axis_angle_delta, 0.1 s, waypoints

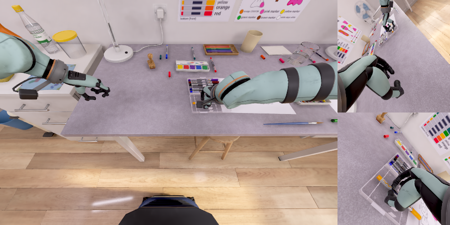R 580 -147 8, 0 0 -100, 100 2 0, 0, tips 17 29 91, 17 46 91, 5 37 53. L 557 249 71, 1 0 -100, -35 94 0, 10, tips 15 -23 91, 14 -56 92, 5 -36 62. Base. Head 0 33. Camera 290 1 385, 55 0 -84, 0 -100 0

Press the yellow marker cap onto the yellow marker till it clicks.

right position: 0.0 0.0 0.1; rotation: 0.35 0.03 -0.94 0.4; gripper: 0.0; thumb: 0.0 0.0 0.0; index: 0.0 0.0 0.0; middle: 0.0 0.0 0.1
left position: 0.0 0.0 0.0; rotation: -0.39 -0.52 0.76 0.4; gripper: 1.1; thumb: 0.0 0.0 0.0; index: 0.0 0.0 0.0; middle: 0.0 0.0 -0.1
head: 0.5 0.2
